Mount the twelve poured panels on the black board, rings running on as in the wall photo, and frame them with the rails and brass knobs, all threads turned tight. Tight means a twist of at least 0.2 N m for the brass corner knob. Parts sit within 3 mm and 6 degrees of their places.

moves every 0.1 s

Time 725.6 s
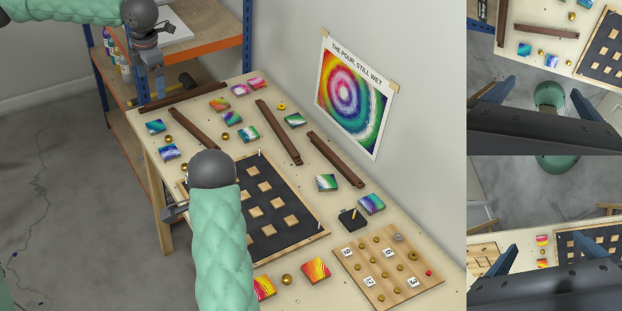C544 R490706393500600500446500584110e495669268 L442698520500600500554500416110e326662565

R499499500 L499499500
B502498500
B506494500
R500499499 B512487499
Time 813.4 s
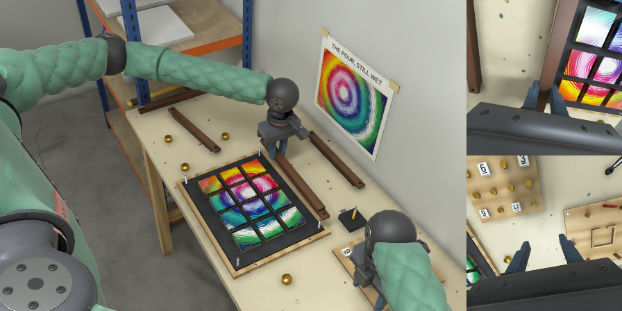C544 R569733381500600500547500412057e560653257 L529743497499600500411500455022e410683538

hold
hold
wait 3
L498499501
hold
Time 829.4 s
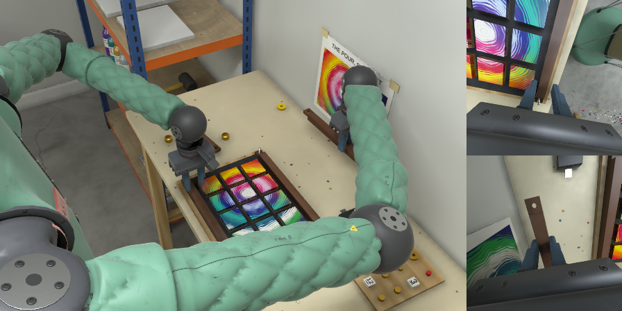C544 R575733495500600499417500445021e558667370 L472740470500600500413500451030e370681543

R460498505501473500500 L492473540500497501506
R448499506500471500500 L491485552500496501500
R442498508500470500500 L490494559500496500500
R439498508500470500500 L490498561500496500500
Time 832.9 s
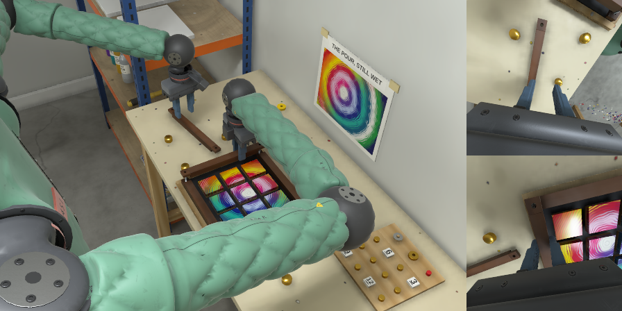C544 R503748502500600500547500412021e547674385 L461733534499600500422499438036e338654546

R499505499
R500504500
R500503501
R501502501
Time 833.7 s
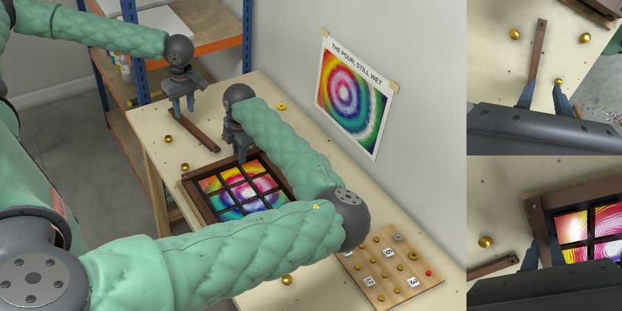C544 R503752503500600500547500412021e545676385 L461733534499600500422499438036e338654546

R495502497
R497502498
R498503498
R500503498 L499498499
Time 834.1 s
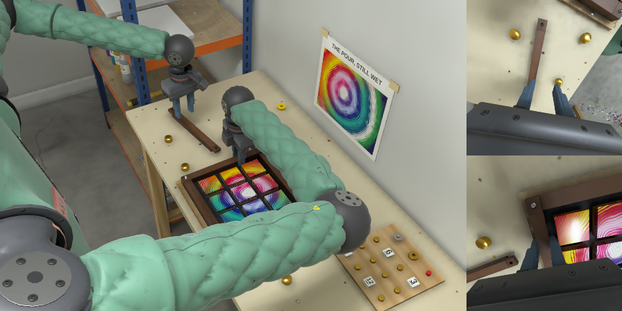C544 R502754503501600500547500412021e545677385 L461734534499600500422499438036e338654546

R500501498 L498498504
L497498511
L496498521
L495498528
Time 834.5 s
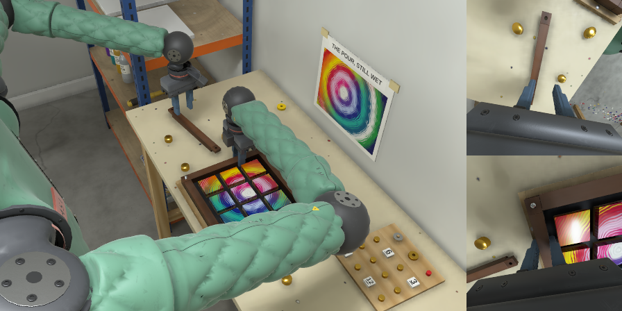C544 R502754503500600500547500412021e545677385 L460733540499600500422499438036e336653545

L496498525
L497498516
L498498507
hold
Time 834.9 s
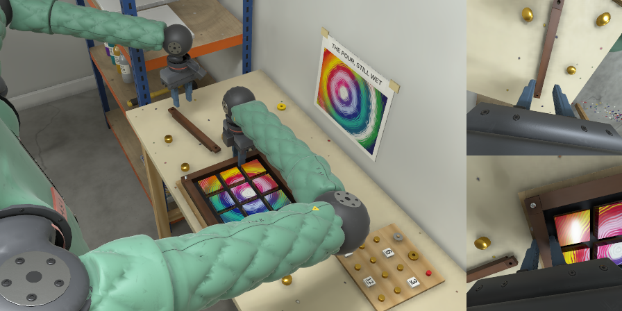C544 R502754503500600500547500412021e545677385 L459733548499600499422499438036e335652545

hold
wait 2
R500500499500500500510
R500500499500500500506
hold
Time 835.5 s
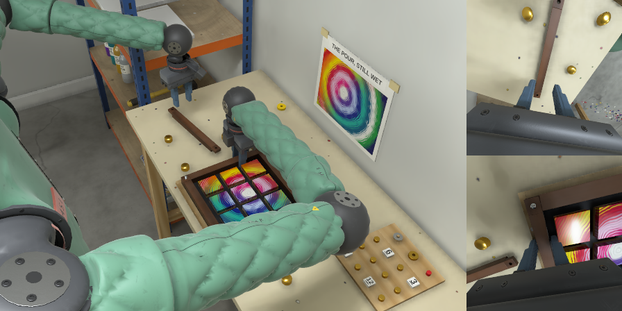C544 R502754503500600500547500412031e545677385 L459733548499600500422499438036e335652545

hold
R499498498
hold
R500496498 L499499499
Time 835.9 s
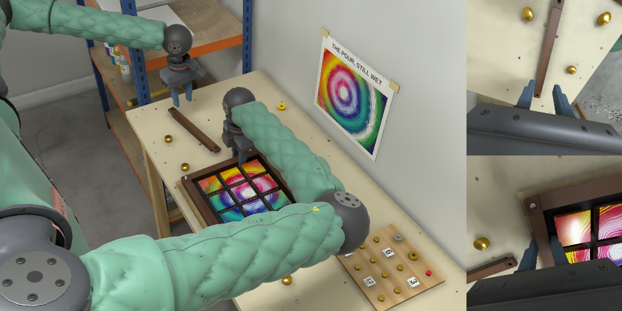C544 R502754503500600500547500412027e545677385 L459733548499600500422499438036e335652545

R500487499 L499501500
R500475498500499500500 L499505502
R501464492500493500500 L499512503
R504458483500486500500 L499519502
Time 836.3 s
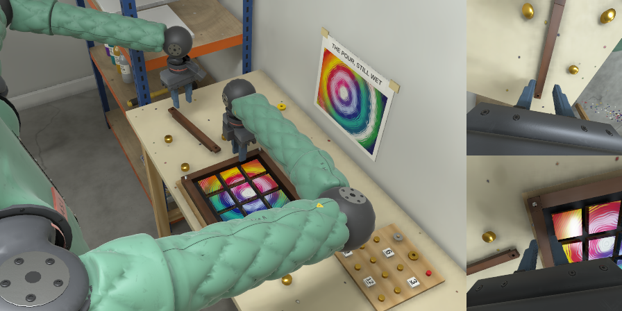C544 R503745501500600500551500414027e548673384 L458737549499600500422499438036e335653545

R509462468500475500500 L499520502
R513472454500464500511 L500515502
R516484443500458500500 L500510502
R517494438500455500500 L499506502
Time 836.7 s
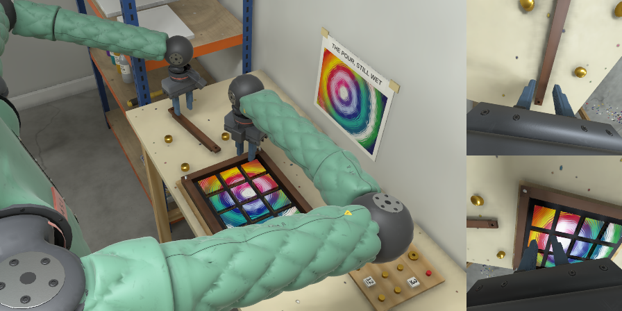C544 R508733484501600501585500448030e559662369 L458744551499600500422499438036e336656545

R517499435499453500500
R518499435499452500500e521483448 L499500500
R518500436499452501500e518483447
R518500436499452501500e515484446
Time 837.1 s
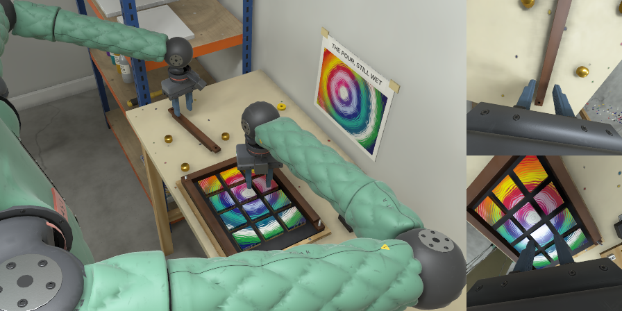C544 R516733457500600501599500516038e569655344 L458746551499600500422499438036e336656545

R517500436500453500500e512485444
R518499435500452500500e509485442
R518499436499453500500e506485442
R518500436499453500500e503483442
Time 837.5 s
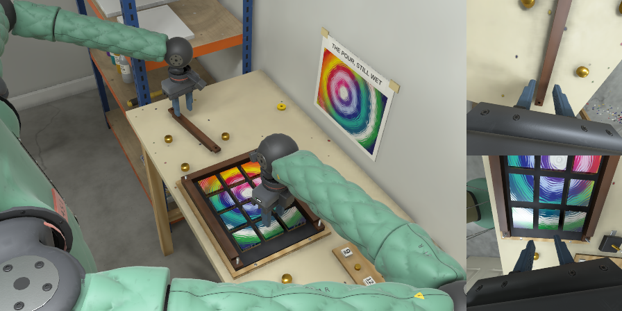C544 R523733429500600501564499577038e574647317 L458745551499600500422499438036e336656545

R516503442499456500500e500487447
R514508449499460500500e498490454
R509515463499471501500
R506521477500480501500
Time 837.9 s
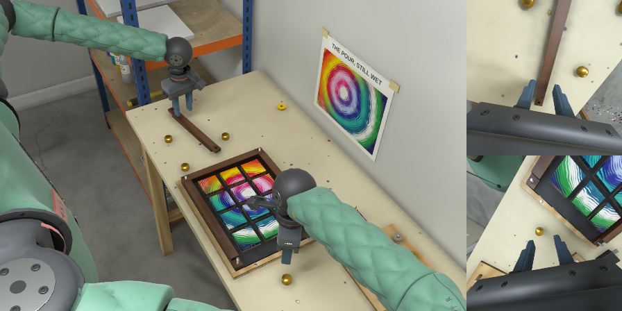C544 R529737408500600500513500599038e573643296 L458745551499600500422499438036e336656545

R503521489500490500500
R501517496
R500511498
R499507498
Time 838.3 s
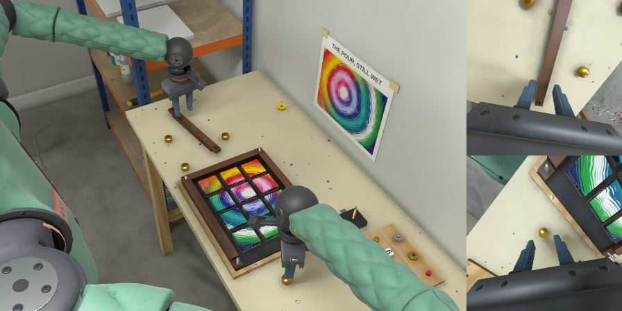C544 R530745406499600500504500600038e572646294 L458746551499600500422499438036e336656545

R499503498500500500500
hold
hold
hold
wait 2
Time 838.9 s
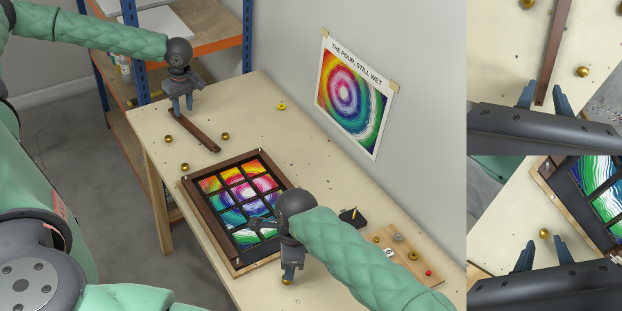C544 R530746405499600500504500600038e572647294 L458746551499600500422499438036e336656545

R500499500
hold
hold
hold
R501509498
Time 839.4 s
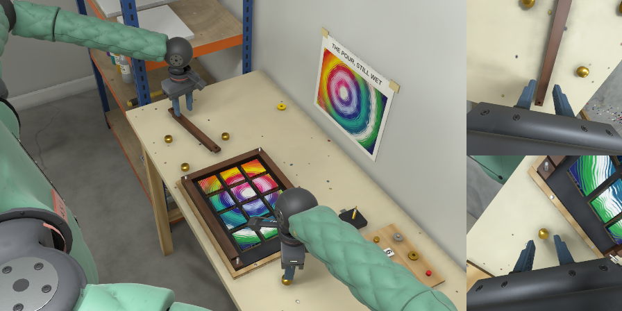C544 R530746406499600500504500600038e572647295 L458745551499600500422499438036e336656545

R502518498 L500499499
R501520498 L500508498
R500517499e500508508 L500517497
R499514499 L499520497
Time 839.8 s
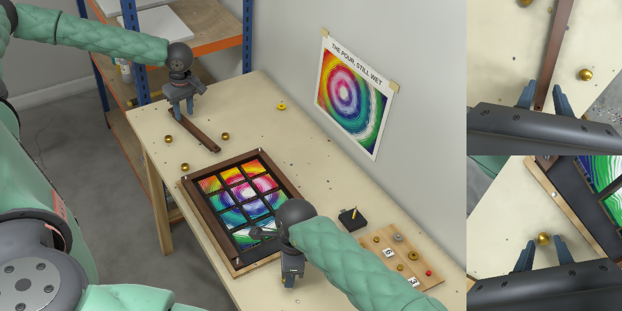C544 R531755405499600500504500600038e572651296 L458751551499600500422499438036e337658545

R499510499 L499519499
R499507498 L499514499
R500504498500500500462 L499508498500500499465
L500503498
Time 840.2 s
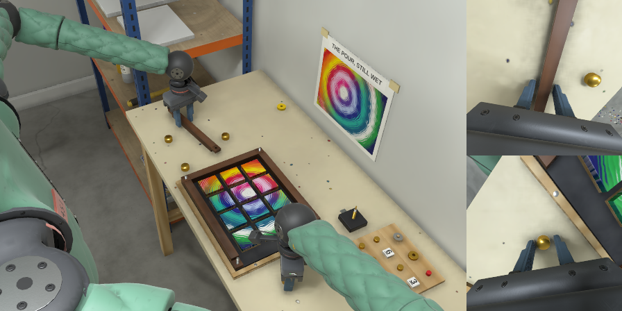C544 R531758405499600500504500600031e572653297 L458757551500600499422500438036e338660545

L500500499
hold
hold
hold
R500497499 L499496499
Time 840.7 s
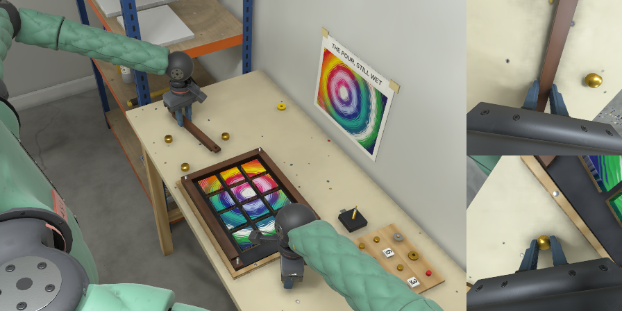C544 R531758405499600500504500600024e572653297 L458757551500600499422500438021e338660545

R499488499 L499487499
R500477498 L500475498e504492503
R506466495 L502464492500496500500e503490503
R514458490 L506457485500492500500
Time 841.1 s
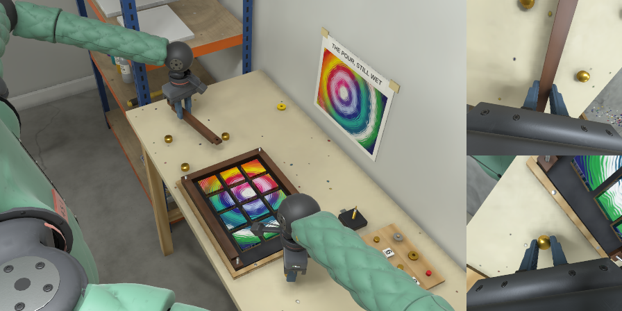C544 R533747404499600500504500600024e572648294 L459746549500600500424500435021e337656545

R527457481 L512457471500489500500
R539464473e494476465 L518465459500488500500
R549475468e492479461 L522478449500486501500
R553487466e490487463 L524490445500484501500
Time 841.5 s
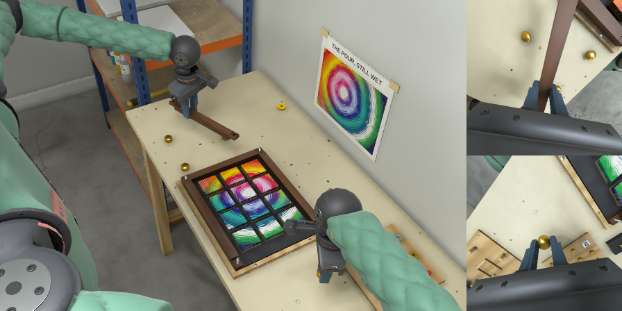C544 R551734393499600500504500600024e569637277 L467734530500600500439500421021e342657546

R550496468e490495468 L525497443500483500500
R544497472e491497475 L526498443500483499500
R531500479e495499485 L525500442499483500500
R519499486 L525498441499483500500e546532498
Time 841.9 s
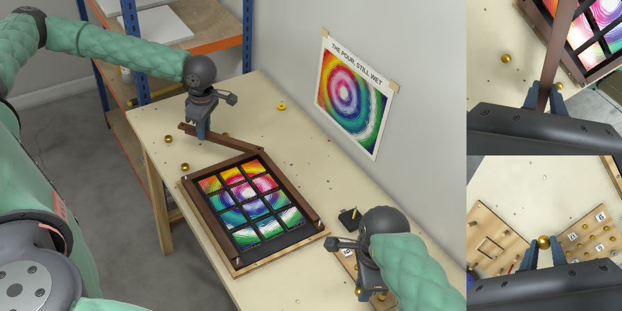C544 R568734383499600500504500600024e565635264 L478734506499600500461500408021e357668547

R508499494 L524499443500483500500
R502496499 L525497443500483499500
L524501441499483500500
L524498442499483500500
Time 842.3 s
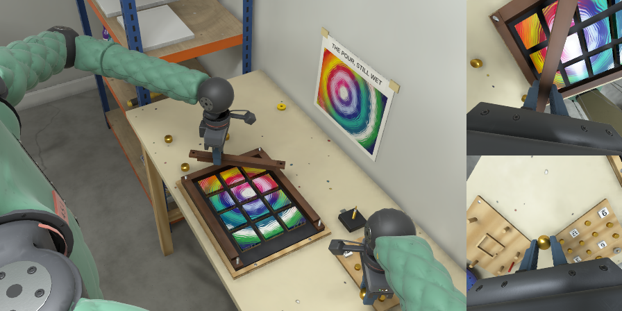C544 R569733382499600500504500600024e565634263 L490733481500600499486499401021e377681544

L525498442500482500500
L525499443500482500500e557529479
L524499442500483499500
L524498443500483499500
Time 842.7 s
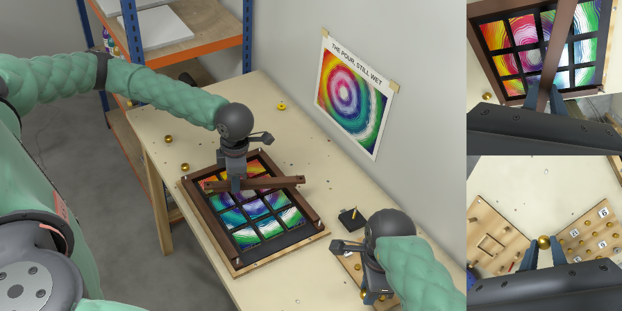C544 R569733382499600500504500600024e565634263 L501733456500600500512500401021e400694535

L524499442500483499500e557522472
L524499444500483500500e559508476
L522498448499485500500e554504476
L518500457499487499500e545496481
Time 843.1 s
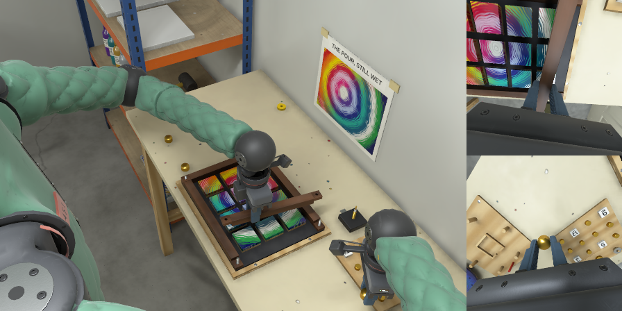C544 R569734381499600500504500600024e565634263 L511734433500600500535500406021e424700524

L512509468500489499500e532498485
L507516482500491500500e516506487
L502517492499494500500
L500510498
